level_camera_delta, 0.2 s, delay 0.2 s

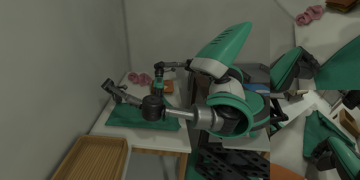R 148 524 838, 1 100 1, -17 2 -99, 0, tips 16 43 122, 21 57 125, 4 54 124, -12 53 122, -28 54 110. L -158 534 815, 1 100 1, -19 1 -98, 0, tips 15 -40 125, 22 -53 126, 4 -50 126, -12 -47 122, -28 -50 109. Base. Camera 553, -4 48 88, 100 9 0

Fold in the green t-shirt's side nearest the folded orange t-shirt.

R497466484505500499500t501510496i500492497m500500500r500501500l500501500 L499484494506500498500t502481492i499512495m501506497r500500500l500500500 B500500500
